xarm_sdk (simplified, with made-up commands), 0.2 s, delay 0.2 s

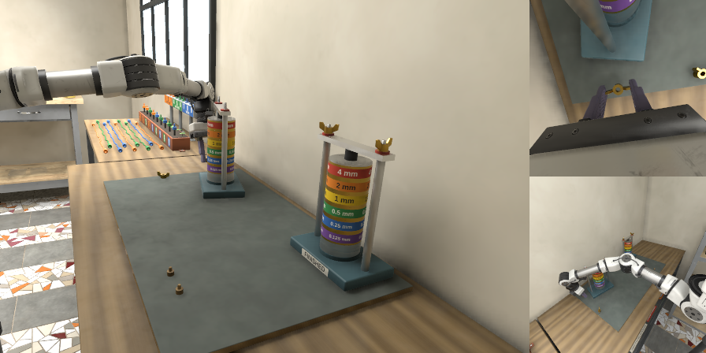R 786 322 926, 10 -29 -95, -95 -31 -1, 40. Base. Camera 698 -916 1264, 21 93 -30, 98 -20 5
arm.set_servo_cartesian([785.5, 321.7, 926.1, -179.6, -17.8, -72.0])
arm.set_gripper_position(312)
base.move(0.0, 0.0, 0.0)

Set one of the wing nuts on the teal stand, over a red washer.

arm.set_servo_cartesian([709.7, 262.3, 938.3, -180.1, -17.6, -59.2])
arm.set_gripper_position(235)
